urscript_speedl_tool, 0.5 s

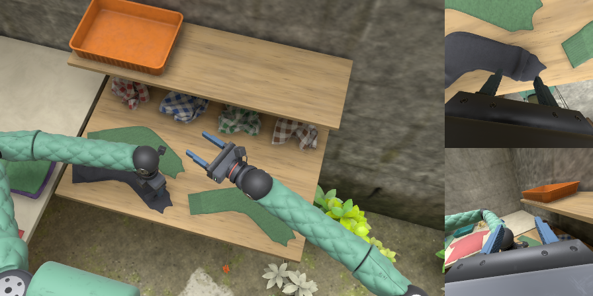R -62 1305 694, -80 0 60, 60 0 80, 65. L -232 1629 702, -1 100 0, 74 1 -67, 65. Base. Camera 1705, 0 89 46, 100 -1 0

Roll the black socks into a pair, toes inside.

speedl(in_tool([0.000, 0.000, 0.000, 0.00, 0.00, 0.00]), a=5) # right
rq_move(105) # right
speedl(in_tool([0.008, 0.029, 0.092, -0.01, 0.00, 0.13]), a=5) # left
rq_move(104) # left
set_base([0.000, 0.000, 0.000])
